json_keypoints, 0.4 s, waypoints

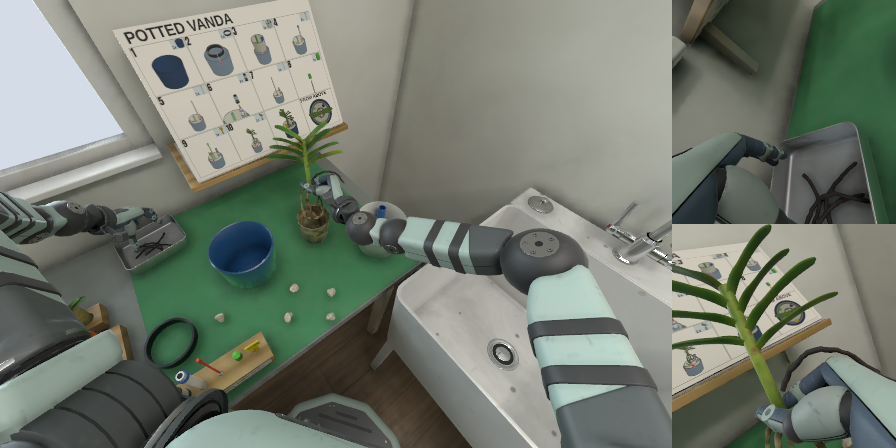R 581 215 985, 12 96 -27, 99 -9 10, 0, tips 21 34 105, 14 41 105, 5 38 53, -9 37 47. L 417 620 863, 0 -1 -100, -99 -13 0, 81, tips 13 11 103, 20 -85 105, 5 -90 105, -8 -34 55. Base. Head 15 51. Camera 128 23 1445, 60 16 -78, 25 -97 0
{"right": {"points": [567.4, 100.4, 1016.6, 571.4, 216.2, 983.8, 591.3, 214.3, 985.8], "thumb": [21.5, 34.3, 104.5], "index": [14.3, 41.0, 104.9], "middle": [5.4, 37.8, 52.8], "ring": [-8.5, 36.5, 47.1]}, "left": {"points": [416.5, 621.8, 983.1, 366.7, 613.4, 863.2, 466.4, 626.8, 863.1], "thumb": [12.9, 10.8, 103.0], "index": [19.6, -85.5, 105.5], "middle": [4.9, -89.7, 105.1], "ring": [-8.3, -33.8, 55.1]}, "base": [0.0, 0.0, 0.000], "head": [0.255, 0.895]}

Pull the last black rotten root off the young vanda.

{"right": {"points": [570.0, 100.0, 966.0, 572.4, 216.0, 934.1, 592.2, 214.4, 936.0], "thumb": [18.1, 43.5, 101.5], "index": [15.8, 30.5, 100.8], "middle": [5.4, 37.8, 52.9], "ring": [-8.5, 36.5, 47.2]}, "left": {"points": [416.7, 621.6, 983.2, 366.9, 613.1, 863.3, 466.6, 626.6, 863.2], "thumb": [12.6, 10.3, 103.7], "index": [19.2, -88.2, 104.6], "middle": [5.2, -89.7, 104.5], "ring": [-8.4, -33.9, 54.6]}, "base": [0.0, 0.0, -0.001]}
